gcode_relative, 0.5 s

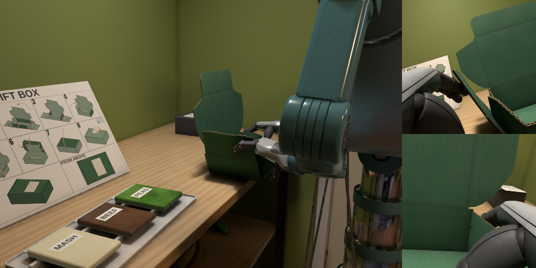R 450 -140 825, 36 53 -76, 93 -25 27, 96, tips 23 -13 122, 21 98 126, 4 106 125. L 283 122 868, 65 -35 -68, -76 -26 -59, 96, tips 15 12 123, 21 -107 124, 4 -107 125. Base. Camera -160 946 1181, 59 -77 -24, -80 -61 0

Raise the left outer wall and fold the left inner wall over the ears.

T1 G91 G1 X0.0 Y0.0 Z0.0 A0.0 B0.0 C0.0 S85.1
T1 M100 (index) -0.9 -0.9 0.6
T2 G91 G1 X7.0 Y-35.8 Z14.9 A-7.1 B3.2 C7.2 S96.0
T2 M100 (index) 0.3 1.4 0.5
